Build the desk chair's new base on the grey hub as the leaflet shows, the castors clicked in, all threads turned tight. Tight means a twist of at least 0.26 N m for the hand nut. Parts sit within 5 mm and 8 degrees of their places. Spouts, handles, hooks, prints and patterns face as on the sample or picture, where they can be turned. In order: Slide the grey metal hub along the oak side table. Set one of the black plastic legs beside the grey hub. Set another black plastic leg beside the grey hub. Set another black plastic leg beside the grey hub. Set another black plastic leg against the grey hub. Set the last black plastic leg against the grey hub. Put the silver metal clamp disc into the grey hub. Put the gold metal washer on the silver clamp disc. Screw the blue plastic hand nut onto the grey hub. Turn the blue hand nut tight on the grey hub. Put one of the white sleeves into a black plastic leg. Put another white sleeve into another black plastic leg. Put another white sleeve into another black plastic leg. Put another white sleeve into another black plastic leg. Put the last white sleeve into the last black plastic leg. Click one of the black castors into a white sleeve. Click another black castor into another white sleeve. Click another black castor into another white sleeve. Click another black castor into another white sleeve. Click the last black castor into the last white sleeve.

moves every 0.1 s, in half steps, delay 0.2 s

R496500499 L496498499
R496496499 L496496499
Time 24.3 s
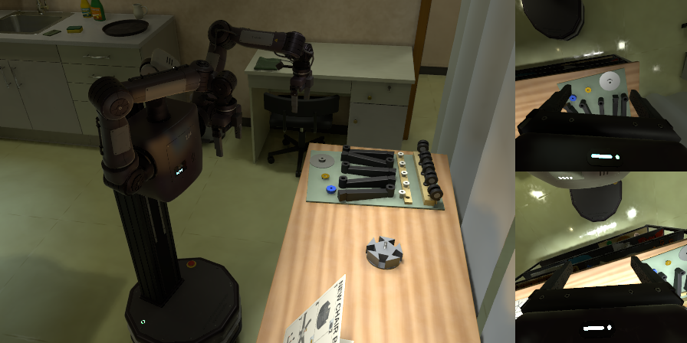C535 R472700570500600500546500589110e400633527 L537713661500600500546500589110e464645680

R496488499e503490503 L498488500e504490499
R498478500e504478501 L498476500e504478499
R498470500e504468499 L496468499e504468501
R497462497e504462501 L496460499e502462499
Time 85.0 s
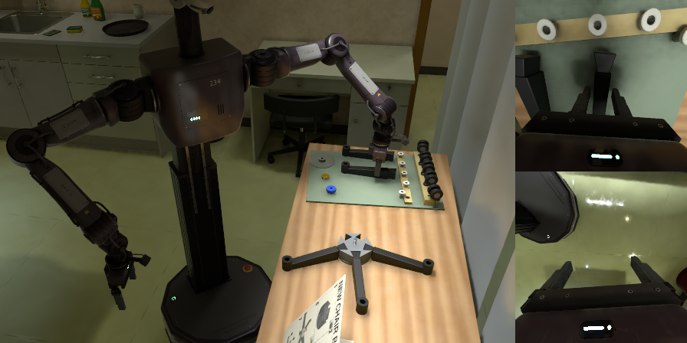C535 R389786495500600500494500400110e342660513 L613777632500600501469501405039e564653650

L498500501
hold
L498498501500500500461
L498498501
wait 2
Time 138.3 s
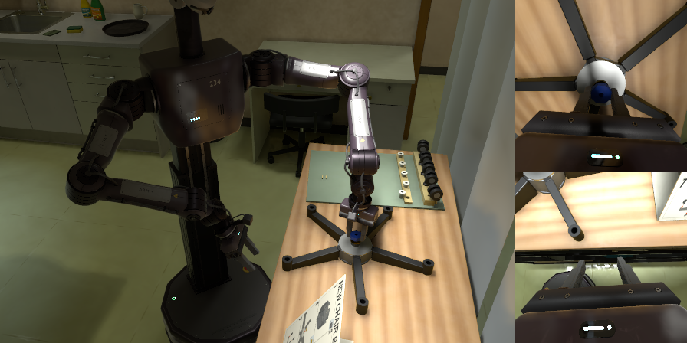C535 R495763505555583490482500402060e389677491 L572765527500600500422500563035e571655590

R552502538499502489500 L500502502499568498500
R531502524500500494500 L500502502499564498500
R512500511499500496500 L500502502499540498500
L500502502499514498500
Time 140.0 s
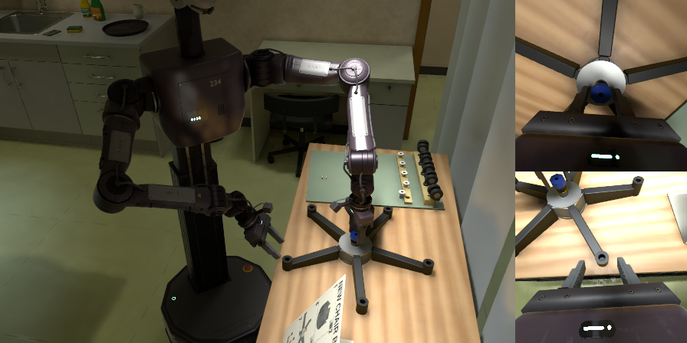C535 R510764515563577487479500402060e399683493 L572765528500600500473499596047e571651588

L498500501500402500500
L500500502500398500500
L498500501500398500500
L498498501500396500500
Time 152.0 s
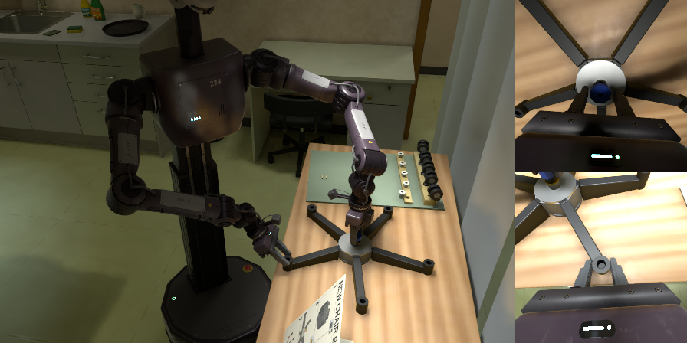C535 R516774513563577487479500402033e406688496 L572766527500600500550500587047e569675598

L498496501500500500462
hold
hold
hold
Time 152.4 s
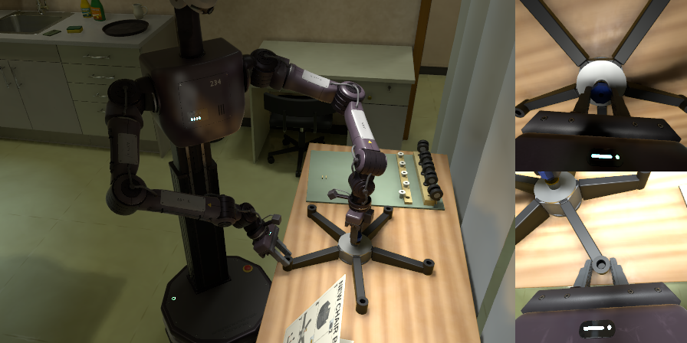C535 R516774513563577487479500402033e406688496 L571766527500600499550500587035e569675598

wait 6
L498496501500544498500e502488490
L498496501500586498500
L498496501500600500500
L498496501500602498500
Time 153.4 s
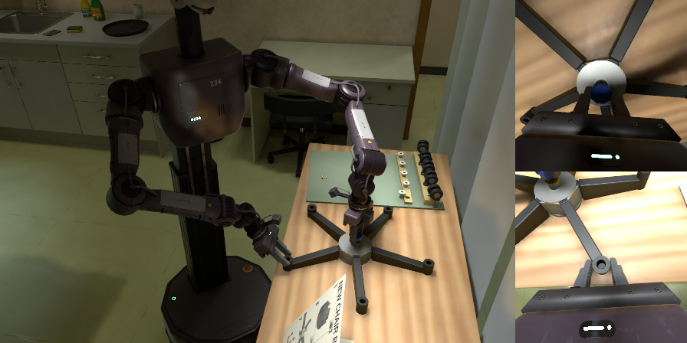C535 R516774513563577487479500402033e406688496 L571766527500600499575500566035e570673598

L498496501500602498500
L498496501500602498500
L498496501500602498500
L498496501500602498500e501484488
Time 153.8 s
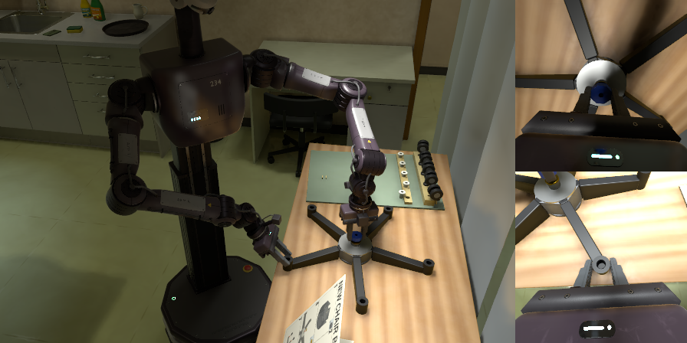C535 R516774513563577487479500402033e406688496 L571766527499600499600501496035e570671597

L498496501500602498500
L498496501500602498500
L498496501499602498500
L500496502499604498500
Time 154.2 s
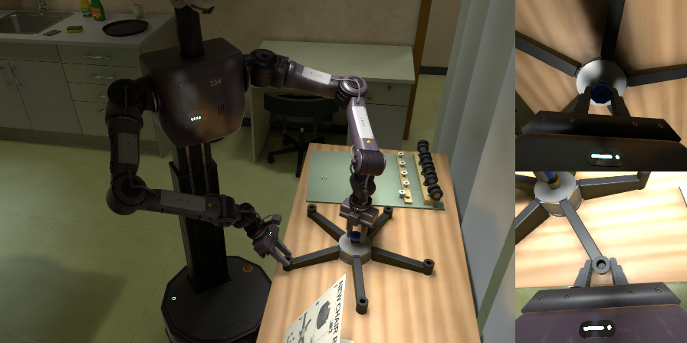C535 R516774513563577487479500402033e406688496 L571766527499600500568501427035e571668596

L500496502499604498500
L498496501499602498500e501480486
L498496501499602498500
L498496501499602498500
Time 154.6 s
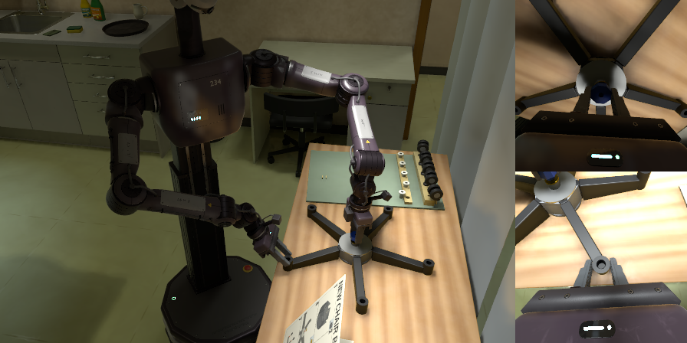C535 R516774513563577487479500402033e406688496 L571766527499600501497501400035e571665594

L498496500498602500500
L498496500498602500500
L498496500498602500500
L498496500498602500500
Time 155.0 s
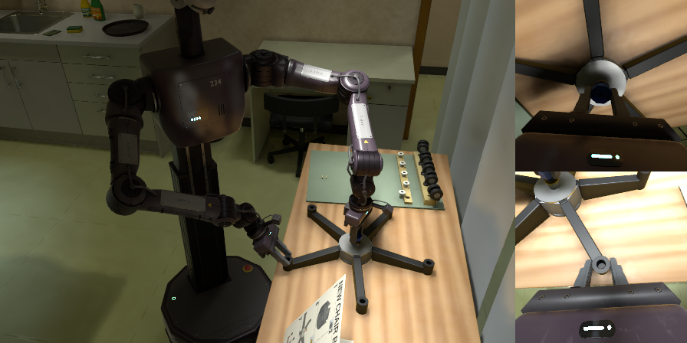C535 R516774513563577487479500402033e406688496 L572766528500600502428501430035e571662592

L496496501498602500500
L496496501498602500500e499478487
L496496499498602500500
L496496499498602500500
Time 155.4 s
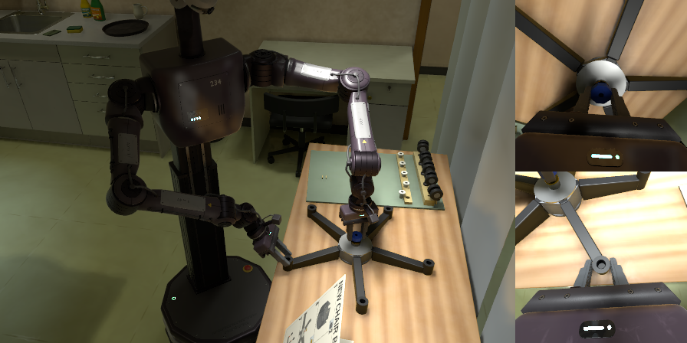C535 R516774513563577487479500402033e406688496 L572766528501600501400501501035e571658591

L496496501498602500500
L496496501500602500500
L496496501500602500500
L496496501500596502500
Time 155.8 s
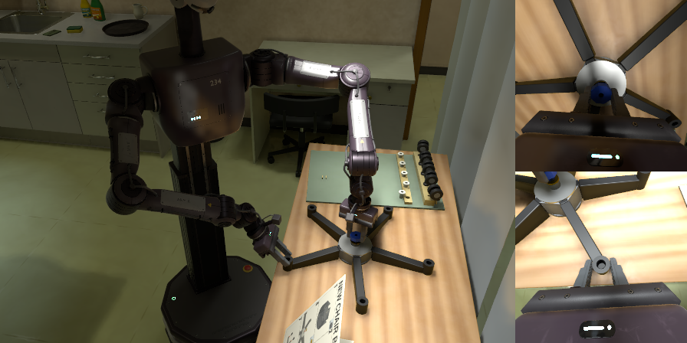C535 R516774513563577487479500402033e406688496 L572766527501600501429501570035e571654589

L496496501500560500500
hold
hold
L496496501500500500500
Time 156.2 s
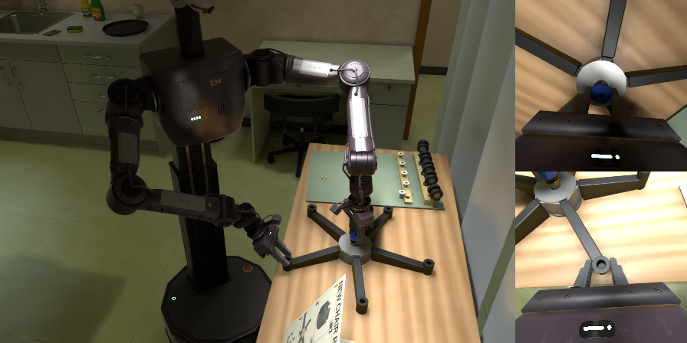C535 R516774513563577487479500402033e406688496 L572766527501600500468500595035e571652588

hold
L496496501500500502512
hold
hold
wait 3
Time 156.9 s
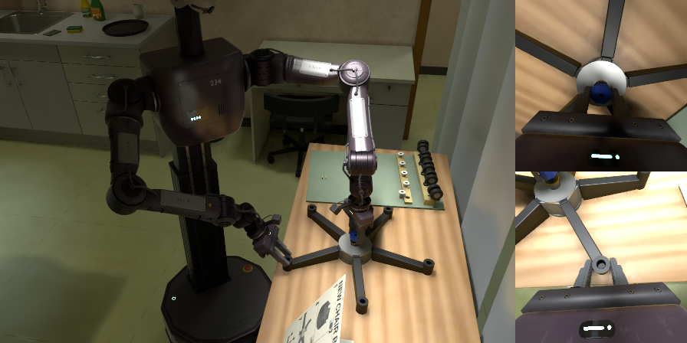C535 R516774513563577487479500402033e406688496 L571766527501600500468500595047e571652588

L500498502500492500500
L500498502500456500500
L498498501500418500500
L497498503500400500500
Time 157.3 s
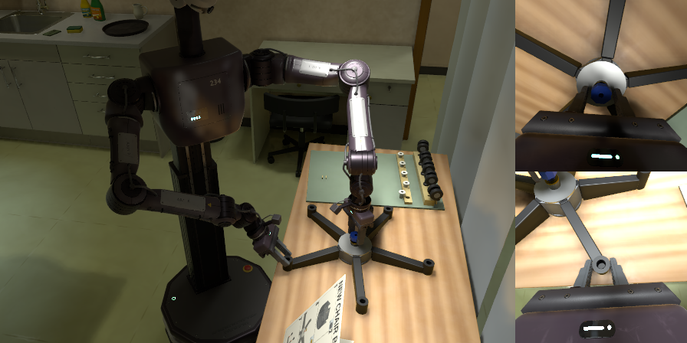C535 R516774513563577487479500402033e406688496 L572766527501600500461500592047e571653589

L498498501500396500500
L498498501500396500500e499516496
L498498501500396500500
L498498501500398500500
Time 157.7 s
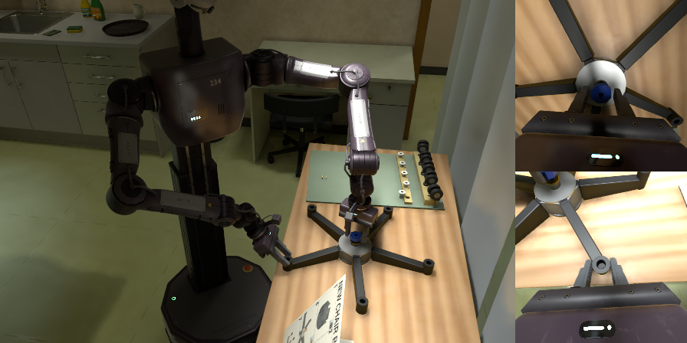C535 R516774513563577487479500402033e406688496 L571766527500600500409500541047e571657591

L498498501500398500500
L498498501500396500500
L498498501500396500500
L498498501500398500500
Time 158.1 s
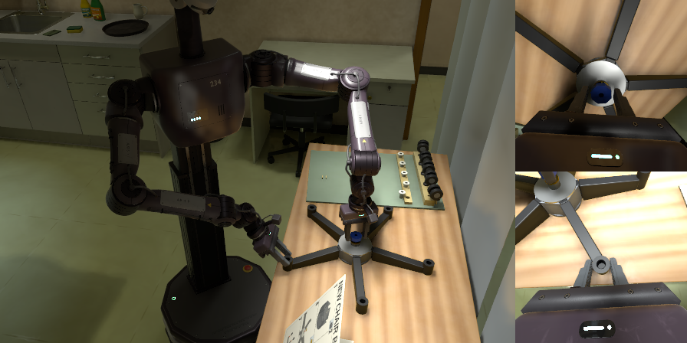C535 R516774513563577487479500402033e406688496 L571766527500600501406500465047e571661593

L498498501500398500500e498510500
L498498501500396500500
L498496500500396500500
L498498501500396500500
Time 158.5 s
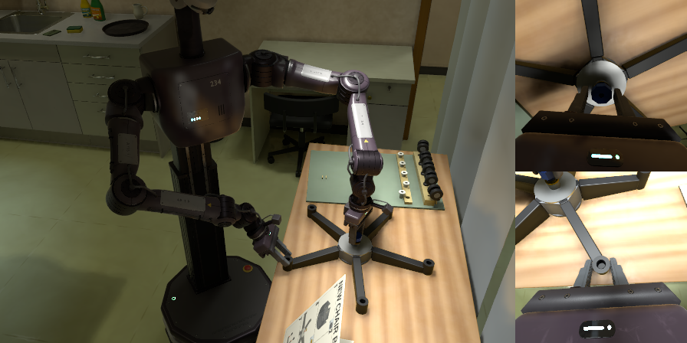C535 R516774513563577487479500402033e406688496 L571766528499600500458500409047e571664594

L498498501500396500500
L498498501500398500500
L498498501500398500500e497510497
L498498501500396500500
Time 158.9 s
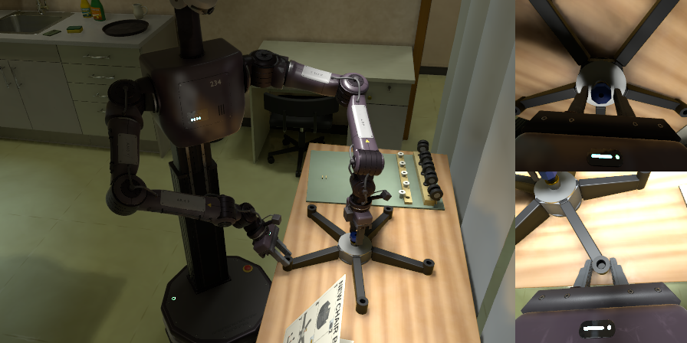C535 R516774513563577487479500402033e406688496 L572766527499600500535500406047e571667596

L498498501500396500500
L498498501500396500500
L498498501500396500500
L496498501500398500500
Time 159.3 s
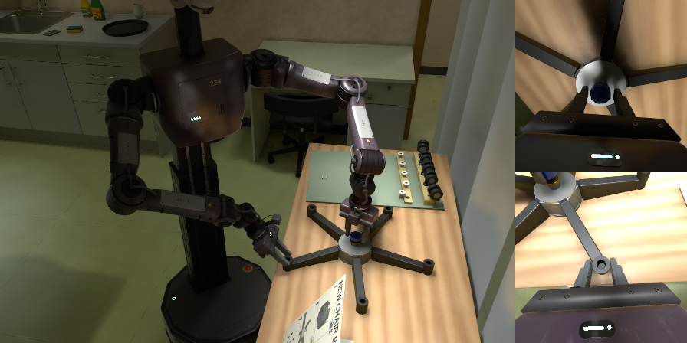C535 R516774513563577487479500402033e406688496 L572766527500600500591500459047e571670597

L496498501500398500500e497510497
L498498500500396500500
L498498500498396500500
L498498501498398500500
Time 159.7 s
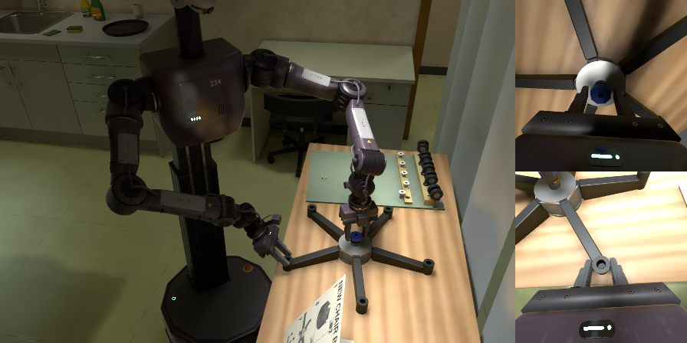C535 R516774513563577487479500402033e406688496 L571766527500600500594500535047e570672597

L497496503500404500500
L498498501500440500500
hold
L498498501500498500500
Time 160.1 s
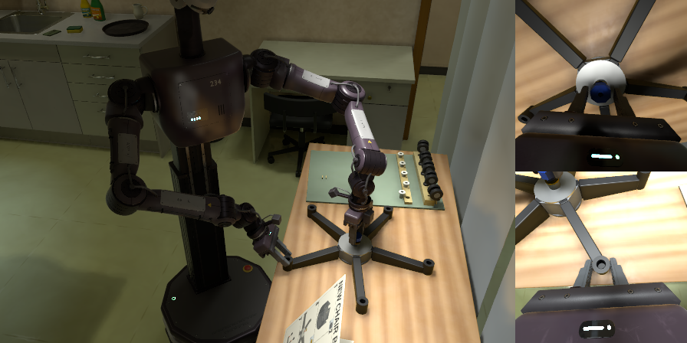C535 R516774513563577487479500402033e406688496 L571766527501600500547500588047e569675598

L498496501500500500460
L498496501500500500460
L498498501500500500460
hold
